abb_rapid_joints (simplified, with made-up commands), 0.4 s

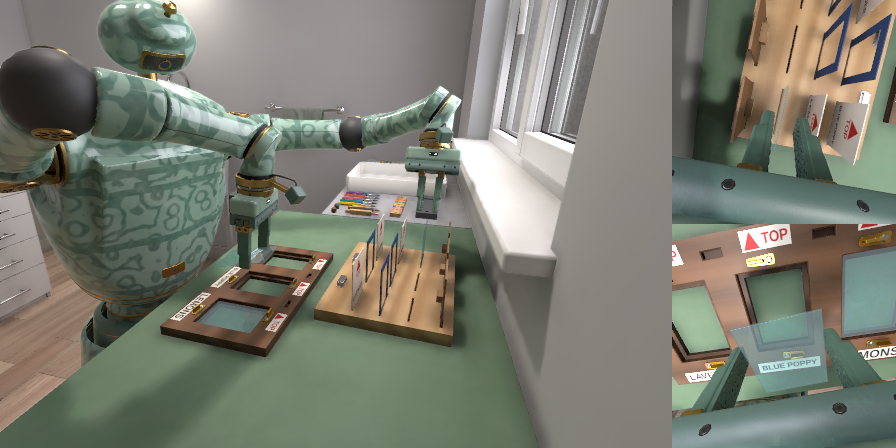R joints 130 10 -105 108 137 -88 95, 431 11 80, -7 -1 -100, 39 -92 -1, 75. L joints 107 48 -70 74 136 -113 -9, 652 302 147, 11 -33 -94, -95 -30 -1, 21. Torso joints 144. Base. Camera 926 -443 377, -53 78 -34, 82 57 2
T_ROB_R: MoveAbsJ [130.0,9.5,-105.3,107.9,136.7,-87.8,94.8], v10, fine, tool0;
T_ROB_R: g_MoveTo 74.9;
T_ROB_L: MoveAbsJ [107.0,48.5,-70.2,73.8,135.6,-113.3,-8.7], v10, fine, tool0;
T_ROB_L: g_MoveTo 20.7;
Set_torso [143.8];
Set_base [0.0,0.0,0.0];

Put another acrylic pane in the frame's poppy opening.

T_ROB_R: MoveAbsJ [129.0,7.8,-107.6,108.0,135.7,-86.1,98.6], v60, fine, tool0;
T_ROB_R: g_MoveTo 72.0;
T_ROB_L: MoveAbsJ [107.0,48.5,-70.1,73.8,135.6,-113.3,-8.8], v10, fine, tool0;
Set_base [0.1,0.1,0.0];
